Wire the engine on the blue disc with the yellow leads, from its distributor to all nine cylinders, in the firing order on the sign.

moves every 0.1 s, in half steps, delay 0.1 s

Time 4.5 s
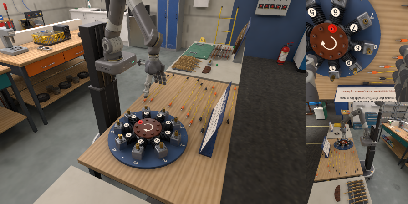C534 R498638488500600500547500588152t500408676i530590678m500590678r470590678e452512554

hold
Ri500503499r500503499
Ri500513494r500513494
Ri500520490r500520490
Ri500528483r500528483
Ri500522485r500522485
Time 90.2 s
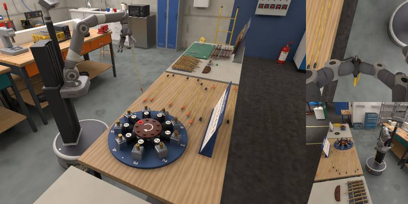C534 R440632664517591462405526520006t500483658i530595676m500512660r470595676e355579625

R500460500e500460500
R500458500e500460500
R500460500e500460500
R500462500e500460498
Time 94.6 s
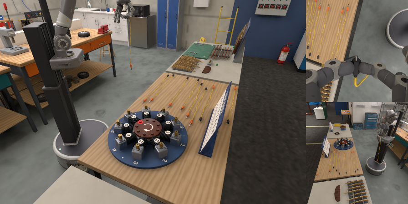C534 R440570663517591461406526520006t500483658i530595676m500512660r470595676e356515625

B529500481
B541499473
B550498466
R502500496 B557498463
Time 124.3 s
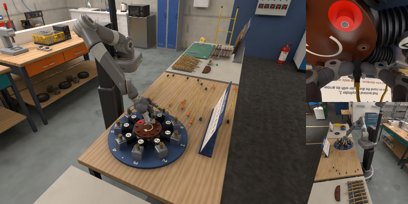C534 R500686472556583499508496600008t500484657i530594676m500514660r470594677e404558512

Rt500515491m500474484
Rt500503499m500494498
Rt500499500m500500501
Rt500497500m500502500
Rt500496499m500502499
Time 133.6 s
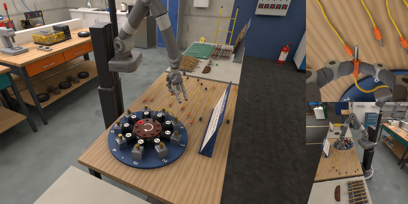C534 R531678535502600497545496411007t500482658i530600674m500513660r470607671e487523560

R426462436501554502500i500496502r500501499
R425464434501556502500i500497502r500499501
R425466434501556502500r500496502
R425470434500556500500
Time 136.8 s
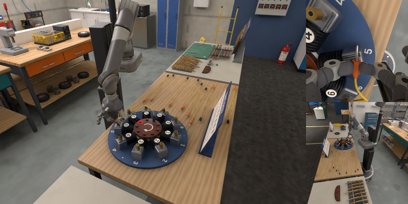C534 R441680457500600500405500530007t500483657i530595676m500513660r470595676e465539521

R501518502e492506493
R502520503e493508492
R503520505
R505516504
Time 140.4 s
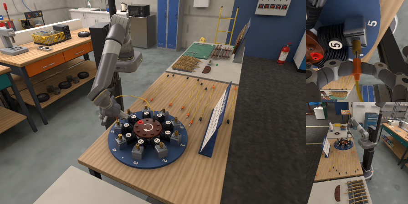C534 R445675462512586550405496530008t500483657i530595676m500514659r470595676e454557506

R501516502
R501516502
R501514502
R501516502
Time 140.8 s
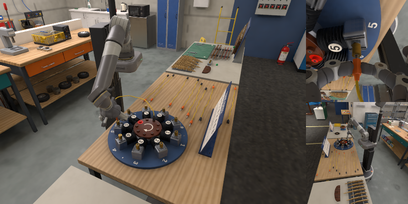C534 R445677462512586550405496530008t500483657i530595676m500514659r470595676e454558505

R501520502
R501522502
R501526502t500523484m500463471r500499500
R501522502
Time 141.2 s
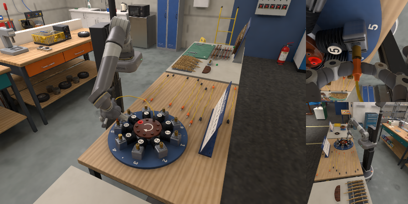C534 R445679462512586550405496530008t500483657i530595676m500514659r470595676e454559504

R501518502
R501522502
R500526500
R501502497500500500500
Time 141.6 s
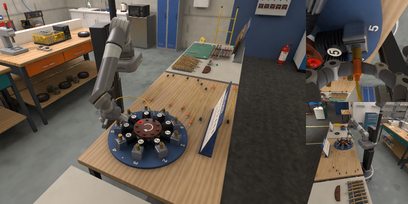C534 R445680462512586549405496530008t500483656i530595676m500515659r470594676e454560504

R499500498
hold
R500502500
hold
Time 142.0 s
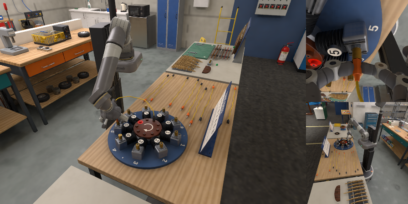C534 R445679462512586549405496530008t500483657i530595676m500515660r470594676e454559504

hold
R500500500
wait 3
Rt500520487m500467476
Rt500509495m500484492
Rt500499500m500499500
Rt500498500m500501500
Rt500497500m500502500
Rt500496500m500503500
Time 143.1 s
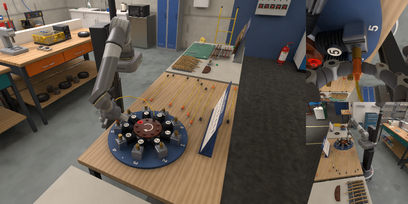C534 R445679462512586549405496530012t500481657i530595676m500517660r470594676e454559504

Rt500490500i500512494m500510500r500513494
Rt500482501i500520489m500521499r500520489
Rt500482508m500525512r500517490
Rt500481515i500515490m500518514r500516489
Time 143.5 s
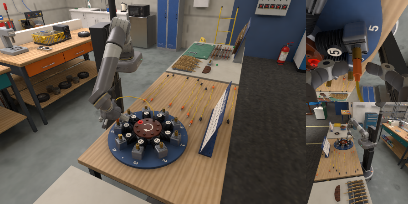C534 R445679462512586549405496530045t500467659i530612667m500535663r470611668e454559504

Rt500488513i500512491m500510512r500512491
Rt500493508i500509493r500510492
Ri500505495
Ri500502498
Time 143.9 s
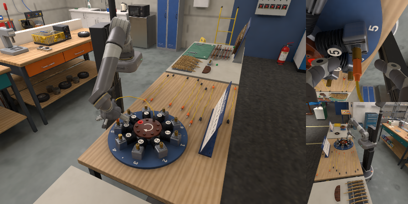C534 R445679462512586549405496530068t500454673i530623658m500545675r470623658e454559504

hold
Rt500500499
Ri500501500
R498494497
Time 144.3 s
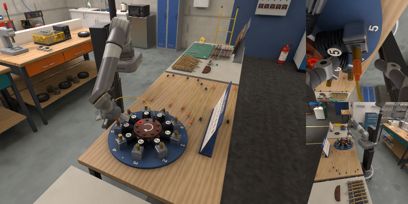C534 R445679462512586549405496530068t500453673i530625657m500545675r470624657e454559504

R496484489
R492464474493500492500
R491444464486500483500i500502498
R511430466480502477500
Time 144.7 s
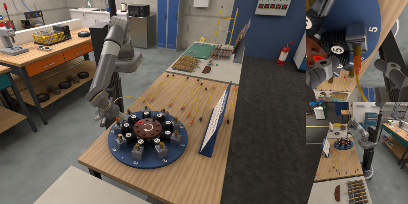C534 R444672457517588545405504530068t500453673i530623659m500545675r470624657e450556506

R541430474477502476500
R573440486479502480500
R590450497482502485500
R595456501485504486500
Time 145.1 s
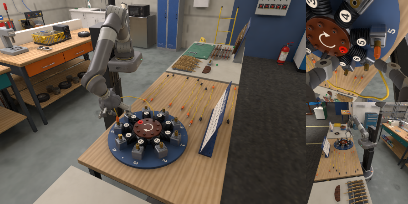C534 R458659453532590530407523529068t500453673i530623659m500545675r470624657e450543514

R596456502485504486500
R596458502485504486500
R596458502485504486500e511462540
R596458502486504487500e510466538
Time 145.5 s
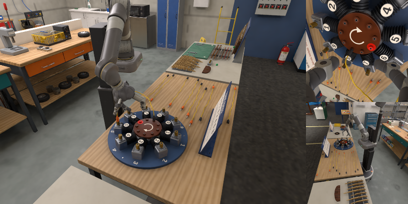C534 R480649453542589519411536528068t500453673i530623659m500545675r470625657e455534523

R595456501488504486500
R594450499488504486500
R588444496489504488500
R573430490490504490500
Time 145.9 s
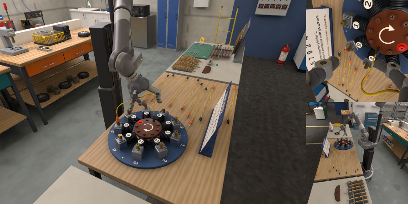C534 R500638453550586509416546527068t500453673i530623659m500545675r470625657e458528531

R558418485493502492500t500503496i500502498m500497496
R544408480t500507491m500489485
R535404480t500512486m500488486
R528410496500494500500t500511488i500502498m500489490
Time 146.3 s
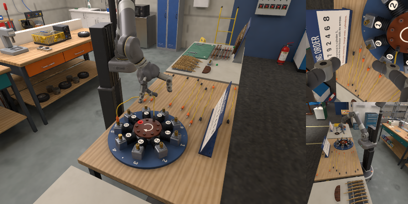C534 R511618448553585506417550526051t500460665i530622659m500534663r470625657e460525536

R524426521499488503500m500490497
R524464553499476505500t500504497m500494500
R526504582499466505500t500502500m500495500
R530528596500460507500t500503501m500496500
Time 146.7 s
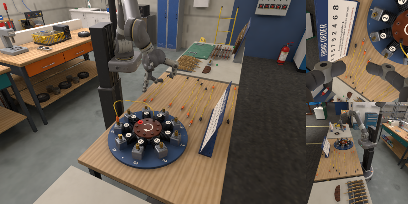C534 R517610459548586514413547511034t500469656i530622660m500526660r470625657e461521542

R530532596500460507500t500505502
R530534596500460507500t500504500m500498499
R530536596497460506500t500510497i500500499m500487494r500495504e504488523
R529536594497460506500t500503500i500503497m500499500r500501500
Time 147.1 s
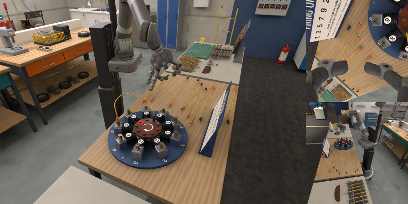C534 R523617481538589525411542483024t500474657i530621660m500521659r470624658e462518548

R528534592497460506500t500506498i500501499m500489496r500497502
R521522564499474505500t500499501i500505496m500506503r500502498
R508508523t500499501
R500500500500498500500r500503498
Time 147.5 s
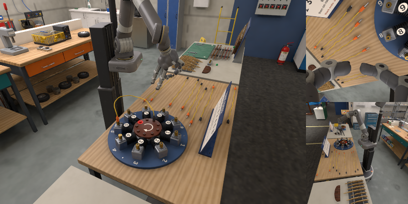C534 R527622495529591530415539465019t500476657i530621660m500519659r470623658e464517552

R498500497500500500500i500504496
Ri500503497
hold
R508508526498490501500i500504496
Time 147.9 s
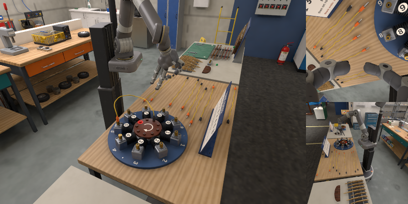C534 R527622495529591530415539465023t500476658i530622659m500522660r470625657e464517552

R521524564497472502500
R531534593494462506500
R532536599492460507500
R531534598493460504500
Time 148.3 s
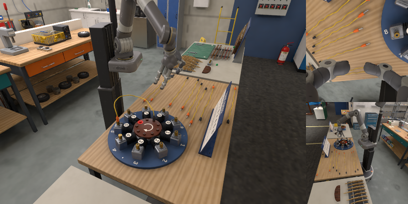C534 R532629512518593532425534443024t500475658i530622659m500522660r470625657e467515557

R530534596493460504500
R530534596493460504500
R531534598492462502500
R531534598494462501500
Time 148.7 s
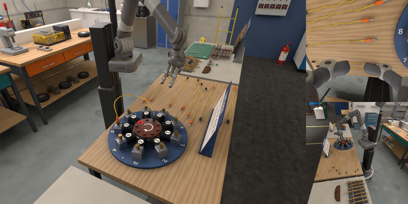C534 R539637534506595530446529421024t500475658i530622659m500522660r470625657e471515563

R530534596494460501500e520504514
R532536595491460501500e521504513
R530536596491460501500
R531534598492460498500
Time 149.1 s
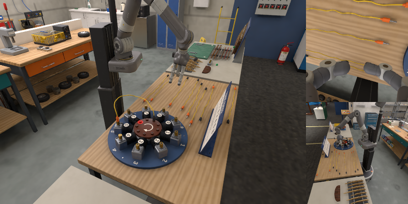C534 R545645555496597525473523407024t500475658i530622659m500522660r470625657e476516566

R531534598494460497500
R531534598494460497500
R531536598494462497500
R531536598493462495500
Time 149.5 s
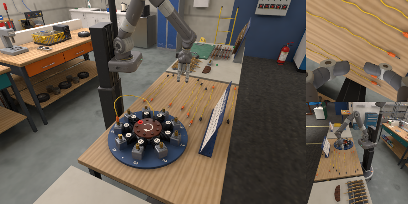C534 R552653577492598518503518402024t500475658i530622659m500522660r470625657e485519571

R530534596493460495500
R530534596493460495500
R531534598494460494500
R531534598494460494500
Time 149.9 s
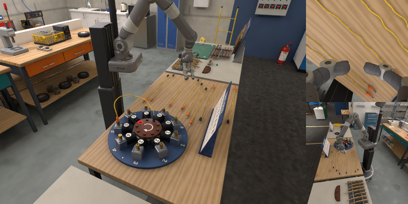C534 R559661598491599509534512407024t500475658i530622659m500522660r470625657e496523579

R530534596493460492500e546528536
R530534596495462491500e543530538
R530534596498462492500
R528536597498460492500
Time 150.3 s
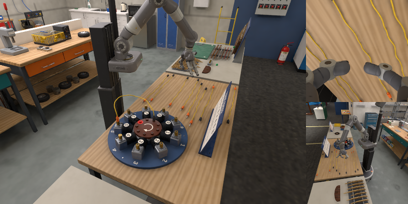C534 R566669620494600503561506421024t500475658i530622659m500522660r470625657e506531588

R530536596497460490500
R531536593497462490500
R529538590498464492500
R529546583498466492500
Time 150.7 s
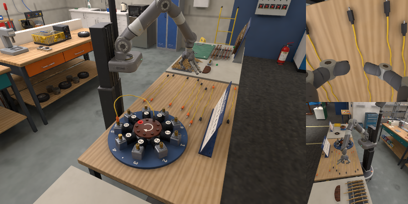C534 R573677641499600499582500443024t500475658i530622659m500522660r470625657e514540600

R528552574500470493500
R525552555501478495500
R521550532500488496500
R513534515501496497500e518530508
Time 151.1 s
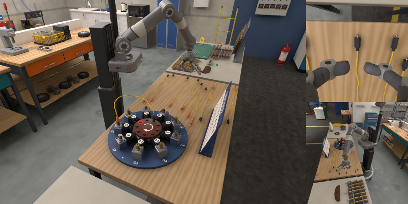C534 R578689653503600498591497458024t500475658i530622659m500522660r470625657e521551609

R505514504
hold
hold
R500502500
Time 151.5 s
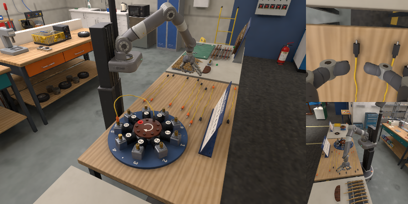C534 R579690654503600499591497458024t500475658i530622659m500522660r470625657e522552609

R504514502500498500500
R505530504
R505546509500498500500
R507554512
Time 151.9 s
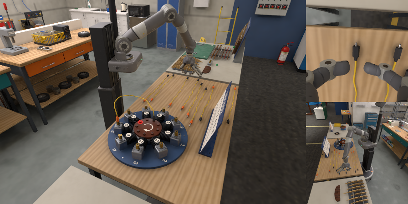C534 R580697655503600499591497459024t500475658i530622659m500522660r470625657e525557610

R506548510499498498500
R502538503
R503526501
R500516500
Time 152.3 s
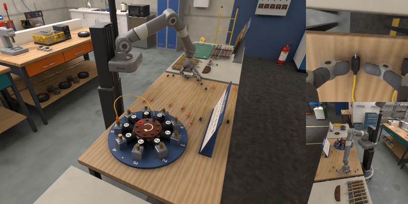C534 R581705656503600498592496460024t500475658i530622659m500522660r470625657e527564613

hold
hold
R500500500
Rt500504500i500503498m500496500
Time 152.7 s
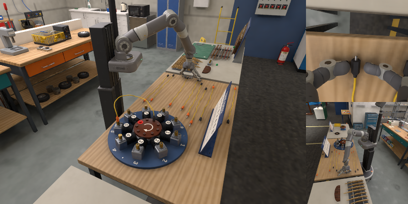C534 R581706656504600498592496460024t500475658i530622659m500522660r470625657e528564614

Rt500505500m500495500
Rt500505500
Rt500504500m500495500
Rt500503500m500495500
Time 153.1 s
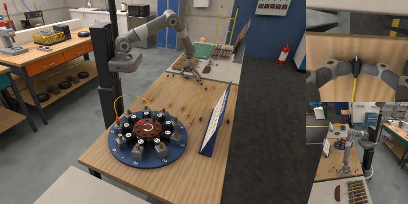C534 R581706656504600499592496460014t500480658i530624657m500517660r470625657e528564614

Rt500503500m500495500
Rt500499499m500499499
Rt500501498i500496504m500496497r500497502
Ri500493506r500495504
Rt500503499i500493506m500495498r500493506
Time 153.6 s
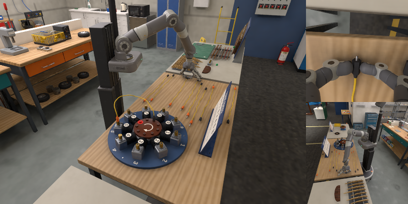C534 R581706656504600499592496460011t500481657i530622660m500515659r470622659e528564614

Ri500495504m500496499r500493506
Ri500495504r500492506
Rt500503499i500495503r500495504
R500500500i500496503r500497502
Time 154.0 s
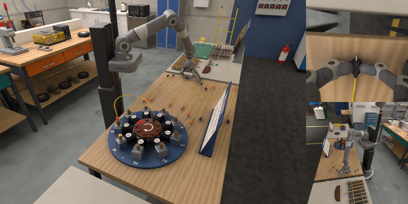C534 R581706656504600499592496460010t500481657i530615665m500514659r470614666e528564614

R500496500i500497502r500497502
R499482498i500497502m500495498r500498501
R499442494502502503500r500498501
R496404481503506505500t500503499m500495498r500498501
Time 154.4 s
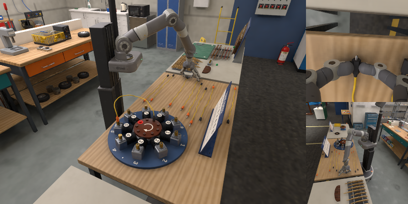C534 R580701656503600499591497459008t500482657i530611668m500513659r470611667e526560612

R488410442502522503500i500497502r500496502
R476438403502538503500t500504498i500495503m500494497r500495503e469432435
R473462381502546503500t500505498i500494504m500493497r500494504
R474474374501548502500i500494504m500492496r500494504
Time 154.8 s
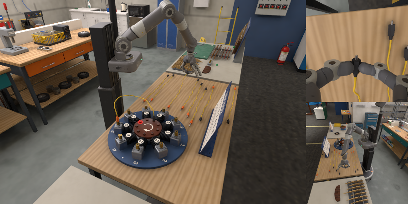C534 R576686638501600501579499438008t500482657i530607670m500513660r470606670e519545599

R471478374499548503500t500506497i500494503m500491495r500493504
R470478376499546503500m500490495r500494503
R469480375500540500500i500496502r500495503
R472480375500534500500i500495502r500495502e464468442
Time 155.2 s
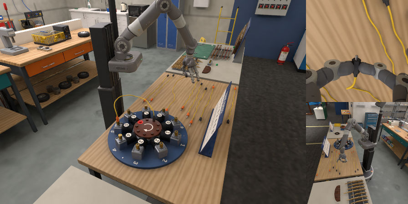C534 R570681610501600501553500415007t500482658i530600674m500513660r470599674e511535587

R472480375499526503500e465474439
R472480375499518503500i500496502e464476442
R470480376498512501500e464478442
R470480376e463482443
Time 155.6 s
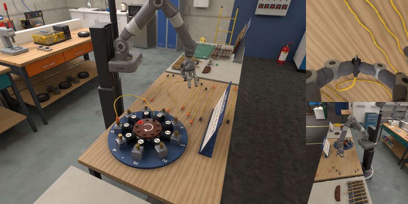C534 R563676583501600500539500408007t500482658i530596676m500513660r470595676e502529574

R472482375
R472482375
R472482375
R472482375
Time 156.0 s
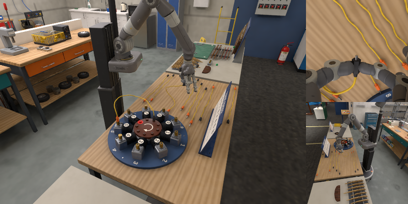C534 R557672555501600500539500408007t500482658i530595676m500513660r470595676e494527562

R471482378
R471482378
R472480375e468504449
R472482375
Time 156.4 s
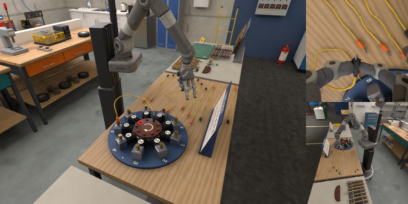C534 R551668527501600500539500408007t500482658i530595676m500513660r470595676e487527551

R472482375
R473482377
R471482378
R471486378
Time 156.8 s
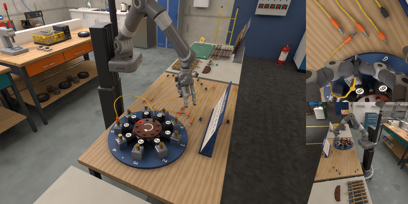C534 R545664500500600500539500408007t500482658i530595676m500513660r470595676e482530540

R474504386e487534445
R478524397
R482546416
R486558436
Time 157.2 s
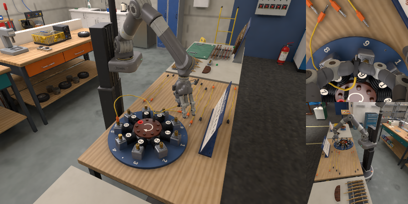C534 R539669477500600501539501408007t500482658i530595676m500513660r470595676e481539528

R489556458
R494544473
R497524488
hold
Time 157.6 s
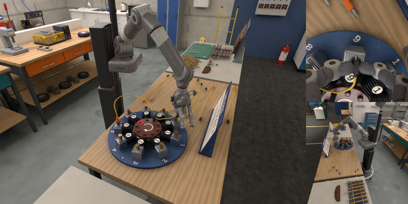C534 R538679470500600501539500408007t500482658i530595676m500513660r470595676e482547522

hold
hold
hold
hold
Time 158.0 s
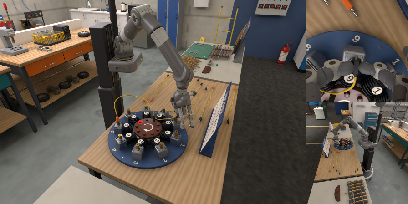C534 R538678470500600500539500408007t500482658i530595676m500513660r470595676e482546523

R499504503
R499510503500502500500
R499516503
R499518503
